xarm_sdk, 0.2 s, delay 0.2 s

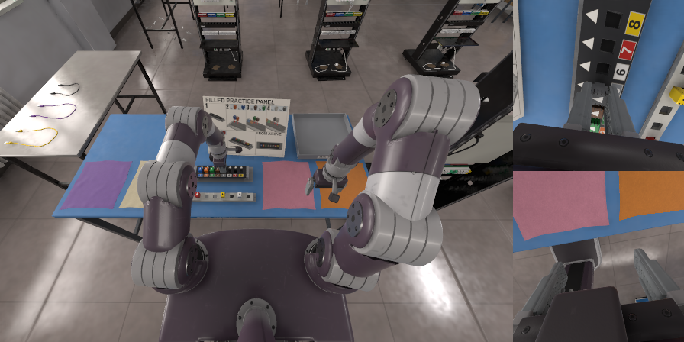R 314 -247 202, 0 0 -100, 0 -100 0, 94. L 508 163 60, 1 1 -100, -100 1 -1, 21. Base. Camera 3 -2 855, 52 0 -85, 0 -100 0
right.set_servo_cartesian([313.9, -247.1, 202.0, 180.0, 0.3, 0.0])
right.set_gripper_position(850)
left.set_servo_cartesian([507.6, 162.8, 60.4, -179.5, 0.4, -90.4])
left.set_gripper_position(187)
base.move(0.0, 0.0, 0.0)

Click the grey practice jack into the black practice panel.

right.set_servo_cartesian([316.3, -246.7, 201.7, 180.0, 0.4, 0.0])
left.set_servo_cartesian([506.3, 162.5, 49.8, -179.7, 0.3, -90.4])
left.set_gripper_position(0)
base.move(0.0, -0.1, 0.0)
